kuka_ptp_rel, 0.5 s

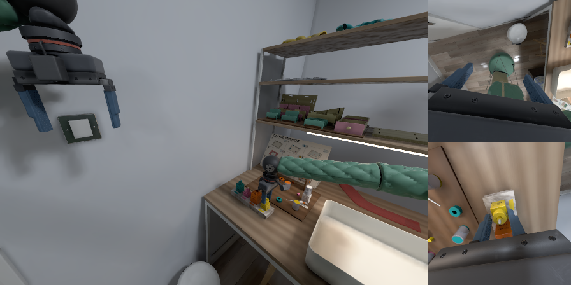R joints 92 75 -101 116 86 -81 -161, 647 -454 85, 0 0 -100, -39 92 0, 36. L joints 130 48 -86 121 -49 104 -101, 498 153 563, 0 0 -100, 0 -100 0, 110. Torso joints 610. Base. Camera 150 -28 629, 90 -26 -35, -27 -96 0

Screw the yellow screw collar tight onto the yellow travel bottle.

R: PTP_REL {A1 -0.06, A2 -0.04, A3 0.01, A4 -0.08, A5 0.03, A6 0.04, A7 -0.43}
R: GRIP(18.4)
